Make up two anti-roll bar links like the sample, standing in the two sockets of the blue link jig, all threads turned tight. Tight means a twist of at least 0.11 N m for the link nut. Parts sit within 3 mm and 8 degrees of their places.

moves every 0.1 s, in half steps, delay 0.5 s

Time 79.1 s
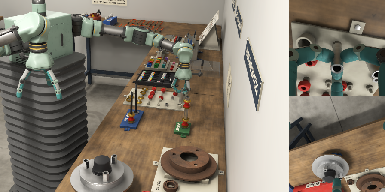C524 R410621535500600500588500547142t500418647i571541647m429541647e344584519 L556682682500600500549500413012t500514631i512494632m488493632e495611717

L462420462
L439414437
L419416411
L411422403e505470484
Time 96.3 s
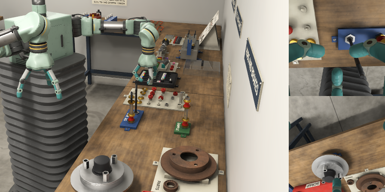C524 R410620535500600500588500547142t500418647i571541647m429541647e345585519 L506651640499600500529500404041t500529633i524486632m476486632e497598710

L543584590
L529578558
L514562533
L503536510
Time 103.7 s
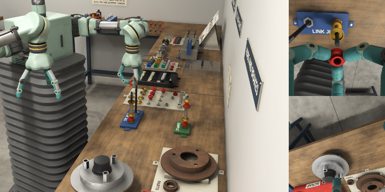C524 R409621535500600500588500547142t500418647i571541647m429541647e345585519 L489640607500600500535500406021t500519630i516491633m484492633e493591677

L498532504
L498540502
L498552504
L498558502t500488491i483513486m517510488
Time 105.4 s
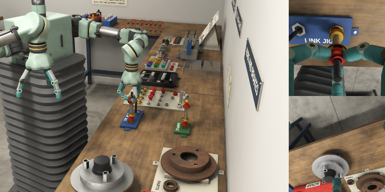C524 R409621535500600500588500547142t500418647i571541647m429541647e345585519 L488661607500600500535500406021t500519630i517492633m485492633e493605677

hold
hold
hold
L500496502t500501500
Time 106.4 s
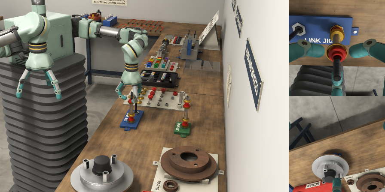C524 R409621535500600500588500547142t500418647i571541647m429541647e345585519 L488661607500600500535500406041t500528632i525486633m475486633e493605677

L525438595500480500500
L537494632500480500500
L542524644500480502500
L544546647500484502500
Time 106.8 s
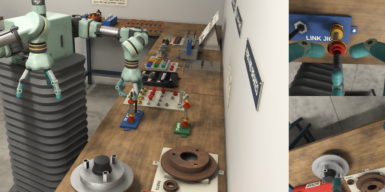C524 R409621535500600500588500547142t500418647i571541647m429541647e345585519 L488656607500600500537500407042t500529632i525486633m475486633e493602677

L542556646500484502500
L540554644500484500500
L540552644500484500500
L540552646502484500500
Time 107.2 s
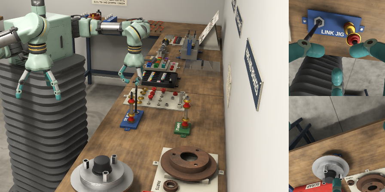C524 R409621534500600500588500547142t500418647i571541647m429541647e345586519 L492643619501600500547500412042t500529632i525486633m475486633e496595690

L542554646502484500500
L542554646502484500500
L542554644500484500500
L542554644500484498500
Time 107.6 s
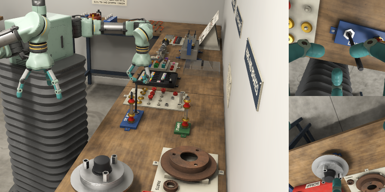C524 R410620535500600500588500547142t500418647i571541647m429541647e345586519 L500652645500600499556500417042t500529632i525486633m475486633e497601715

L540556642500484498500
L535564628500486500500
L530570608500488500500
L520570569
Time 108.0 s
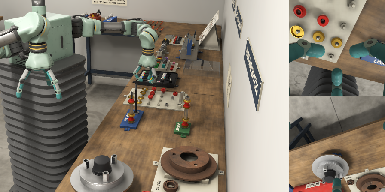C524 R409620535500600500588500547142t500418647i571541647m429541647e345586519 L508662670499600500564500423042t500529632i525486633m475486633e490605738

L510560539
L501536512
hold
hold
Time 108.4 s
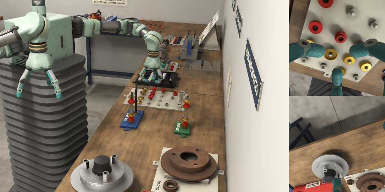C524 R410620535500600500588500547142t500418647i571541647m429541647e345586519 L515671692500600500570500428042t500529632i525486633m475486633e481608756

hold
L498498500
L498500500500498500500t500495500i496502499m504502499
L498508500t500497499i496502498m504502498
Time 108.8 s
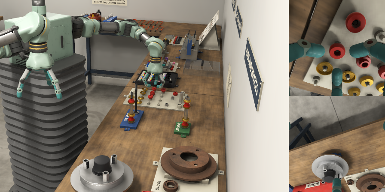C524 R410620535500600500588500547142t500418647i571541647m429541647e345586519 L518683704500600499573500431042t500529632i525486633m475486633e477611760

L496516500t500493497i490505495m510505495
L496522500t500499500i498501499m502501499
L498522502t500495498i493504496m507504496
L498516502t500501502i503499503m498499503
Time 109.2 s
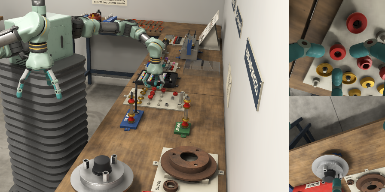C524 R410620535500600500588500547142t500418647i571541647m429541647e345586519 L518684704500600500573500431042t500529632i525486633m475486633e477611760

Lt500498500i497502500m503502500
Lt500502502i504498503m496498503
hold
hold
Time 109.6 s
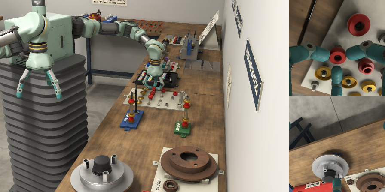C524 R410620535500600500588500547142t500418647i571541647m429541647e345586519 L518687704500600500573500432028t500523631i518489630m481489630e477612760

hold
hold
L498496498
hold
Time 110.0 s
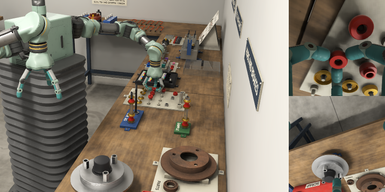C524 R410620535500600500588500547142t500418647i571541647m429541647e345586519 L518689704500600500573500432027t500523632i518490631m482489631e477613760

hold
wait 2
Lt500494500i496502500m504502500
hold
Li496502500m504502500
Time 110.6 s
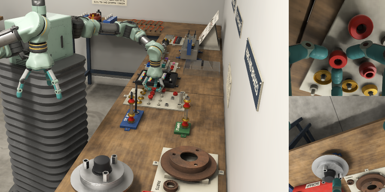C524 R410620535500600500588500547142t500418647i571541647m429541647e345586519 L518688704500600500573500432031t500524633i520488632m479488632e477613760

Lt500499500i496502500m504502500
Lt500499498i496502498m503502498
Lt500493495i489506493m510506493
Lt500488492i483510487m517510487
Lt500487492i483510486m517510487
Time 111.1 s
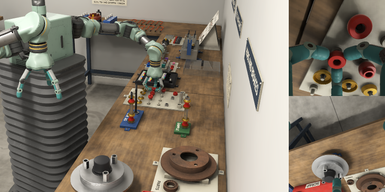C524 R410620535500600500588500547142t500418647i571541647m429541647e345586519 L518688704500600500573500432025t500520633i518490632m482489632e477613760

Li484510487
hold
Lt500491495i489507493m511507493
Li490507493m510506493
hold
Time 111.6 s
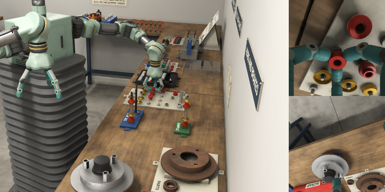C524 R410620535500600500588500547142t500418647i571541647m429541647e345586519 L518688704500600500573500432020t500518631i515491632m484491631e477613760

hold
L498484502
L498468500
L496446494
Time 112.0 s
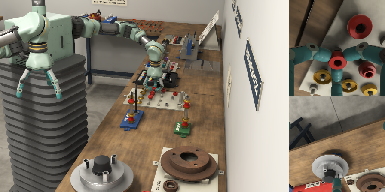C524 R410620535500600500588500547142t500418647i571541647m429541647e345586519 L518688704500600500573500432020t500518632i515491631m485491631e477613760

L493434480500502500500
L483422449
L473418414
L464420384500502500500
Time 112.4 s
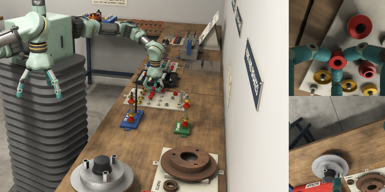C524 R410620535500600500588500547142t500418647i571541647m429541647e345586519 L518688704500600500573500432020t500518632i515491631m485491631e477613760

L461426372
L459430368500502500500
L459432370500502500500i490508493m510508493
L459432370
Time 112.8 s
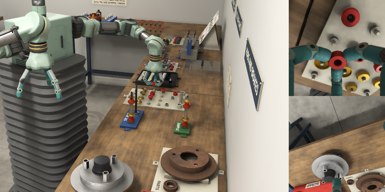C524 R410620535500600500588500547142t500418647i571541647m429541647e345586519 L517678701500600500573500431020t500518632i515491631m485491631e478610759

L459432370500502500500
L459432370500502500500
L459432370
L459432370500502500500
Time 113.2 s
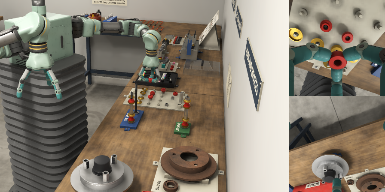C524 R410620535500600500588500547142t500418647i571541647m429541647e345586519 L512667683500600500572500431020t500518632i515491631m485491631e487607746

L459434370
L459446366498502500500
L457460363498504500500
L459476370
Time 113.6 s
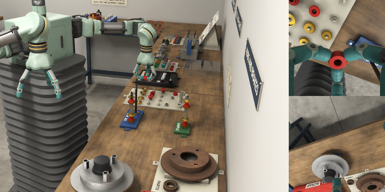C524 R410620535500600500588500547142t500418647i571541647m429541647e345586519 L504654657500600500571500430020t500518632i515492631m484491631e495602726

L462488380
L471498406
L478500435
L488500467
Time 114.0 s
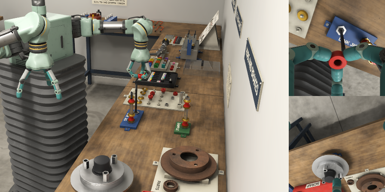C524 R409621535500600500588500547142t500418647i571541647m429541647e345586519 L497643633500600500571500429020t500518632i515492631m484491631e497595703

hold
hold
hold
hold
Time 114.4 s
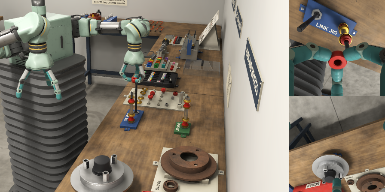C524 R409621534500600500588500547142t500418647i571541647m429541647e345586519 L491640613500600500570500428020t500518632i515492631m484491631e494592681

hold
hold
hold
Lt500491494i491508493m509508494
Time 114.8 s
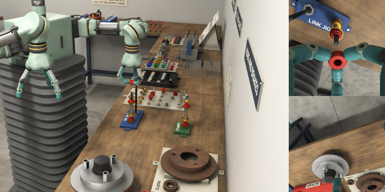C524 R409621535500600500588500547142t500418647i571541647m429541647e345585519 L489640606500600500570500428020t500518632i515492631m484491631e493592676

L500498506
hold
hold
hold
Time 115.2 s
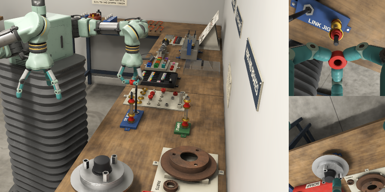C524 R409621535500600500588500547142t500418647i571541647m429541647e345586519 L489640606500600500570500428020t500518632i515492631m484491631e493592676

L498512502
L496526504
L496540504
L498538506e502538496
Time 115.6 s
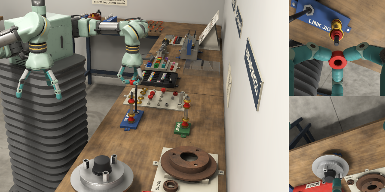C524 R409621535500600500588500547142t500418647i571541647m429541647e345586519 L489640607500600500570500428020t500519632i515492631m484492631e493592677

L498534504
L498528504
L498532504
L498538504
L500542502
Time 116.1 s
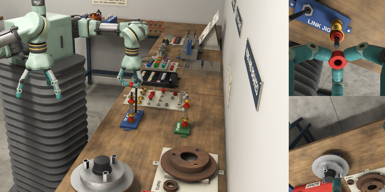C524 R409621535500600500588500547142t500418647i571541647m429541647e345586519 L488644607500600500570500428020t500519632i515492631m484492631e493595677

L500542502
L500530504
hold
L498500504
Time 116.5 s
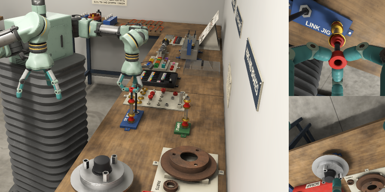C524 R409621535500600500588500547142t500418647i571541647m429541647e345585519 L488650607500600500570500428020t500519632i515492631m484492631e493601677

hold
hold
Lt500495497i495504497m505504497
L500496502t500501500i499500500m501500500
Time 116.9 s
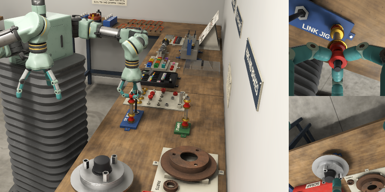C524 R409621535500600500588500547142t500418647i571541647m429541647e345585519 L488658607500600500570500428020t500519632i515492631m484492631e493605677

L500494502t500501500i501499500m499499500
L498490502t500502500i502499500m498499500
L498476504500502500500t500503499i503499499m497498499
L498456504t500508500i507496500m493496500
L499422512500506500500i507495500
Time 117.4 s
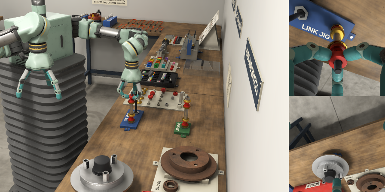C524 R409621535500600500588500547142t500418647i571541647m429541647e345585519 L488658607500600500570500428021t500519632i516492631m484492631e493606677

L499396526500508500500i505496501m495497501
L497402564500510500500
L494432602500510500500
L495480632500508502500
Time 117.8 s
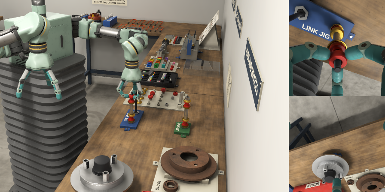C524 R409621535500600500588500547142t500418647i571541647m429541647e345585519 L488657607500600500569500428026t500522632i518491632m482490632e493605677

L496514642500508502500m500499500e515522625
L495546638502508502500e509546627
L493566632502508500500
L493576626502508500500
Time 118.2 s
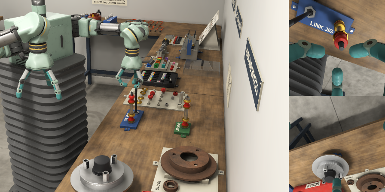C524 R409621534500600500588500547142t500418647i571541647m429541647e345585519 L488642610500600500566500425040t500529632i524486632m476487632e494594680

L493580624500508500500
L493582622500508500500
L493582622500508500500
L493584622500508500500
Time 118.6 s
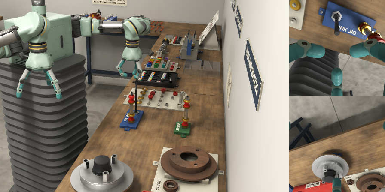C524 R409621535500600500588500547142t500418647i571541647m429541647e345586519 L488642634500600499562500422041t500529632i524486632m476486632e497596702

L496584618500508500500
L494588602500508500500
L496588580
L497578550500504500500
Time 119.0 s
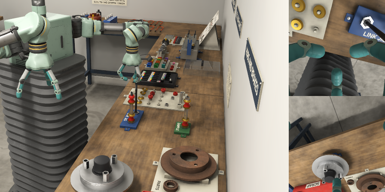C524 R409621535500600500588500547142t500418647i571541647m429541647e345586519 L487656655500600500558500419041t500529632i524486632m476486632e495605725

L499560526
L500532508
L498512502
hold
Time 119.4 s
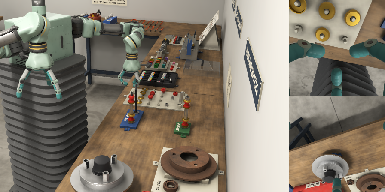C524 R409620535500600500588500547142t500418647i571541647m429541647e345586519 L486669673500600500555500416041t500529632i524486632m476486632e486611746

hold
hold
L498516502
L500534502
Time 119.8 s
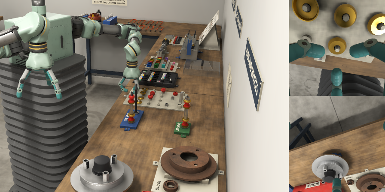C524 R410620535500600500588500547142t500418647i571541647m429541647e345586519 L486683682500600500553500415041t500529632i524486632m476486632e482616752

L498548502502500500500
L498546502
L498530500
hold
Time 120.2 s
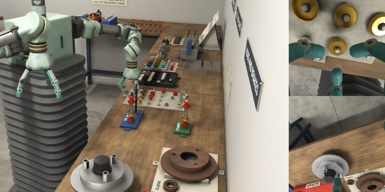C524 R409620535500600500588500547142t500418647i571541647m429541647e345586519 L486684682500600500553500415041t500529632i524486632m476486632e482616752

L498504502t500500501
Li501500501m499500501
hold
Lt500496501i497502501m502502501
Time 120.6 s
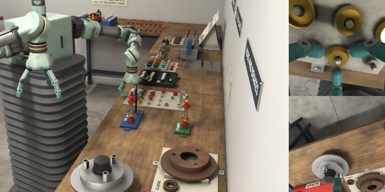C524 R410620535500600500588500547142t500418647i571541647m429541647e345586519 L486691682500600501553501415041t500529632i524486632m476486632e482619751

Lt500495501m503502501
Li496502501
Lt500497501i496502501m503502501
Li496502501m503502501
Lt500502500i500500501m500500501
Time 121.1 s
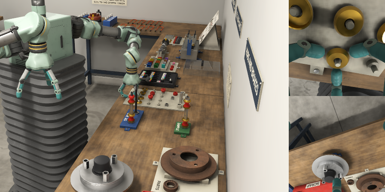C524 R409621535500600500588500547142t500418647i571541647m429541647e345586519 L486692682500600500553500415041t500529632i524486632m476486632e482620751

Lt500497497i494504496m506504496
Lt500492495i488507492m512507492
Lt500488493i484509489m516509489
Lt500489495m515508491
Li485508491
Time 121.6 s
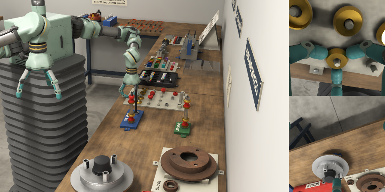C524 R409621535500600500588500547142t500418647i571541647m429541647e345586519 L486692682500600500553500415031t500524633i520488633m479488632e482620751

hold
hold
L498488502
L498472502
L500450498500498500500
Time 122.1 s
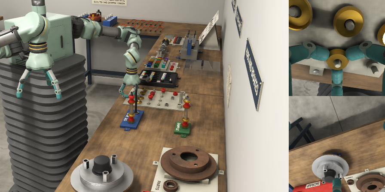C524 R410621535500600500588500547142t500418647i571541647m429541647e345586519 L486692682500600500553500415028t500523630i518490630m481489630e482620751

L501432488500494500500
L500414464500492500500
L501398438500490500500
L503390414500488500500
L503388402500486500500
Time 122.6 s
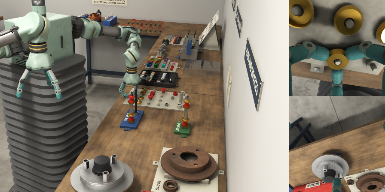C524 R410621535500600500588500547142t500418647i571541647m429541647e345586519 L486690682500600500553500415028t500523631i518490631m481489630e482620751

L502390398500484500500
L502392398500486500500
L502394398500486500500
L502396396500486500500
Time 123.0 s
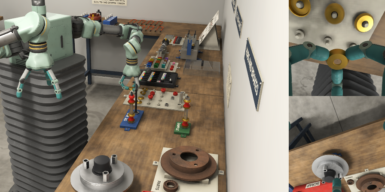C524 R409620535500600500588500547142t500418647i571541647m429541647e345586519 L487675675500600500557500418028t500523631i518490631m481489630e485615747

L502406388500484500500
L503422378498484500500
L503450368498484500500
L503474362498486500500
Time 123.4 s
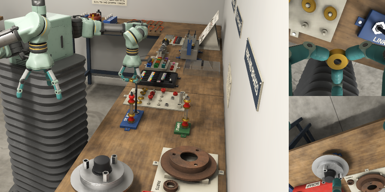C524 R410621535500600500588500547142t500418647i571541647m429541647e345586519 L487656657500600500564500423028t500523631i518490631m481489630e494607729

L505492366500486500500
L505498378500488500500
L503500406500490498500
L501500436498494498500
